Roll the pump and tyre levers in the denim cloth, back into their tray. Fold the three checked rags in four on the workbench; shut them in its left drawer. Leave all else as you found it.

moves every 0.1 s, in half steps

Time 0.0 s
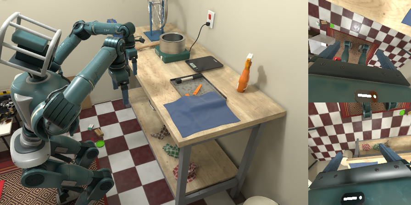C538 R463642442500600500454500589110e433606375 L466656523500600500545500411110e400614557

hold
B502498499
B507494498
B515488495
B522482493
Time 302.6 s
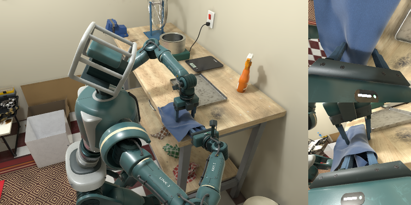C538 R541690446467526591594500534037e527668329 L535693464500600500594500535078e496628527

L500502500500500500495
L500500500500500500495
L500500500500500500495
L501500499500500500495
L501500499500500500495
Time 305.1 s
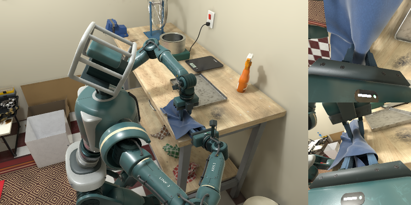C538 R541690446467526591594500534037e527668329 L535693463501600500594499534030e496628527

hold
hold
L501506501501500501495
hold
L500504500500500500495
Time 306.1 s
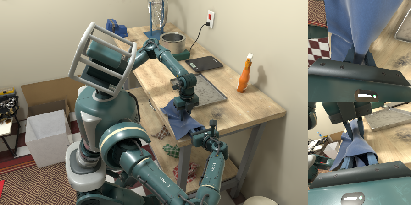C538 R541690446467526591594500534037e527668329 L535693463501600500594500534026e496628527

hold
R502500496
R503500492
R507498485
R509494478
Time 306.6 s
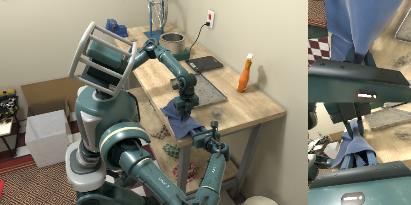C538 R542689444467526591594500534037e526668328 L535693463501600500594500534026e496628527

R510494473
R511494471
R511494471
R512494469
R512494469
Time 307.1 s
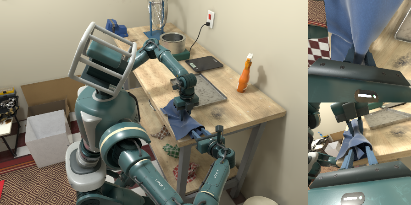C538 R545687435467526591594500534037e521667324 L535693463501600500594500534026e496628527

R512494469
R511494471
R512496469
R511504471503500503500
R506514472506500503500
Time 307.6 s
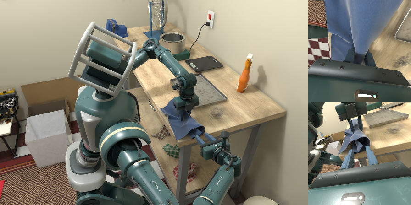C538 R548687428467525591594500534037e517665321 L535693463501600500594500534026e496628527

R500528477510500504500
R496540484513500505500
R493546490515500505500
R492546491514500506500
R493544493513498505500
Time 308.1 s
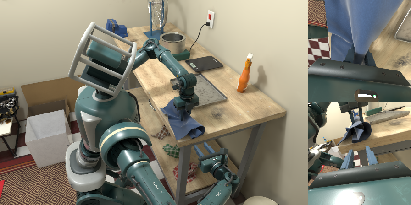C538 R547698423466511593594500534037e516668320 L535693463501600500594500534026e496628527

R493544493513500505500
R493542493513500505500
R493536493511500503500
R496526496508500503500
R499516499506500503500e508500506
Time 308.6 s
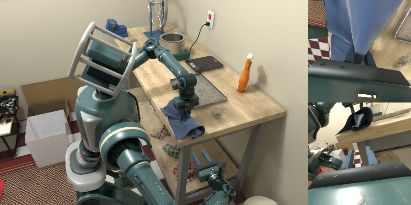C538 R545708421466500594594500534037e517673322 L535693463501600500594500534026e496628527

Re507496504
R500500500
hold
hold
hold
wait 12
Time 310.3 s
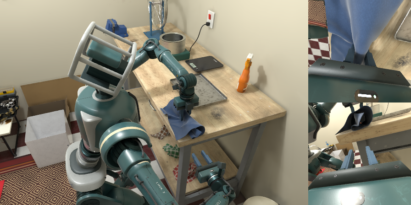C538 R545708421465500594594500535037e517673322 L535693463501600500594500534026e496628527

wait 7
L501506501500500500504
hold
hold
hold
hold
hold
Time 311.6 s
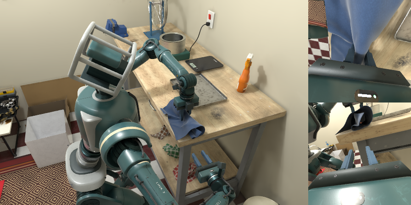C538 R545708421465500594594500535037e517673323 L535693463501600500594500534026e496628527

R500498500 L500502500
R503494500 L500498500
R506488500 L500490500
R507482499 L500480500
R508476500 L500474500500500500504
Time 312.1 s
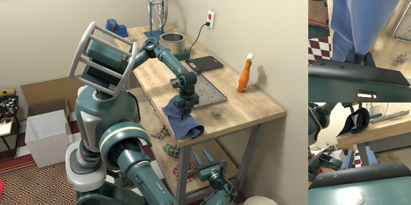C538 R546705421465500594594500535037e517672322 L535691463500600500594500534024e495627527

R508476500 L500472500
R507476502 L500472503
R507476502 L500472503
R508476500 L500470506501500499500
R508476500 L503470509503500497500
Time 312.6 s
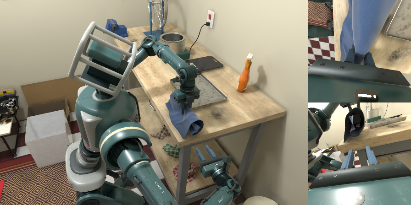C538 R549698422465500594594500535037e517670322 L535682465501600501594499534024e494624527

R508474500 L504466513502500493500e482476504
R508474500 L504460518503500489500e477474508
R507476502 L505460523504500490500e480480511
R507476502 L509464527504500490500e479482512
R508476503 L511468534505500487500
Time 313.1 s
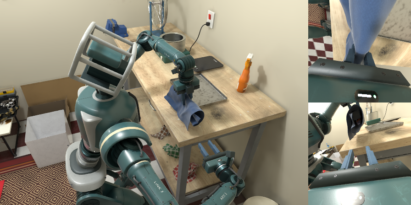C538 R551691422465500594594500535037e517669321 L537672471511599504593489534024e488619530

R508476503 L511472540506500486500
R508476506 L515478547507500482500
R510476507499500499500 L517486556509500478500
R508478509496500498500 L517492558509498478500
R508480509493500498500 L519496557508498479500
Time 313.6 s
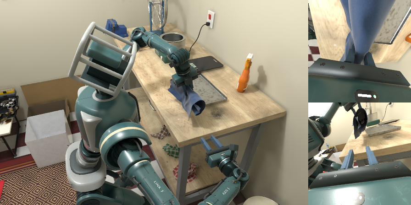C538 R553685424465502594594500535037e518668322 L541668485529595511589469533024e480617538

R508480511492500497500 L519496557508500479500
R510480513492500497500 L519494557508500479500
R508482514492500497500 L517496558509500480500
R508484514492500497500 L517496558509500480500
R507484516492500497500 L519494557508500479500
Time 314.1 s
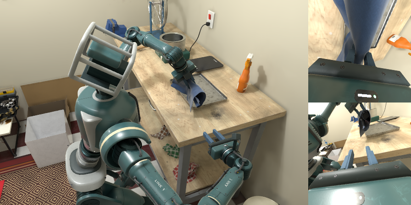C538 R555680427465510593594500535037e521667324 L546667500545587517582451530024e472620547

R508484517493500496500 L519494557508500479500e467510529
R508486517494500497500 L516496554506500480500e467510526
R507488513493500498500 L513496546506500483500
R504492510 L511496534505500487500
R503494506496500498500 L507498521503500492500
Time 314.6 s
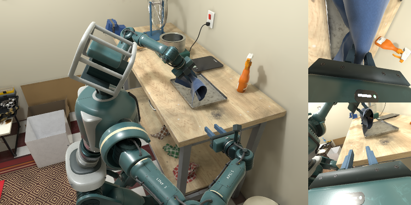C538 R557677431465517592594500535037e524666326 L551666513560577522572436527024e464623554

hold
hold
R500500500 L500498500
hold
hold
